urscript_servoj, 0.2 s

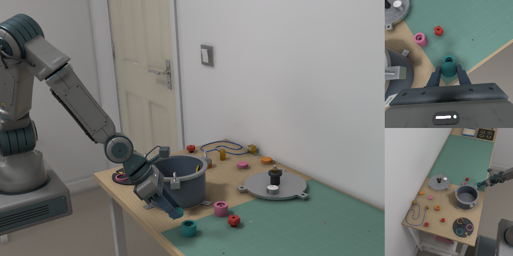R joints 91 33 34 124 127 3 17, 360 -430 76, 50 -29 -82, -50 -87 0, 39. Torso joints 487. Camera -119 -1379 645, 48 82 -31, 86 -51 -5
servoj([1.5852, 0.5819, 0.5863, 2.1579, 2.2252, 0.0531, 0.2916])
rq_move(166)
set_torso([0.487])

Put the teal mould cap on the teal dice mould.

servoj([1.5206, 0.6217, 0.5471, 2.1018, 2.2329, 0.0380, 0.2992])
rq_move(175)
